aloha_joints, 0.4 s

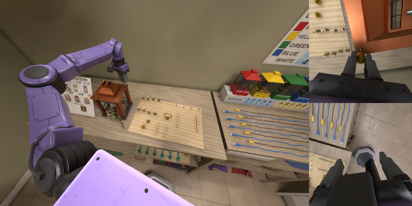R joints 167 17 -22 85 17 -91 48, 462 -479 400, 0 0 -100, -71 -71 0, 94. L joints 125 62 51 76 74 105 149, 543 472 252, 0 -1 -100, 10 100 -1, 23. Torso joints 842. Base. Head 26 50. Camera 119 34 694, 58 28 -77, 44 -90 0
[2.177, 1.089, 0.896, 1.328, 1.290, 1.835, 2.602, 0.25, 2.911, 0.293, -0.391, 1.480, 0.291, -1.590, 0.845, 1.00, 0.842, 0.000, 0.000, 0.000, 0.455, 0.873]

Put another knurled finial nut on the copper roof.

[2.168, 1.111, 0.894, 1.357, 1.286, 1.813, 2.622, 0.00, 2.911, 0.293, -0.391, 1.479, 0.290, -1.590, 0.845, 1.00, 0.842, 0.000, 0.000, 0.000, 0.455, 0.873]
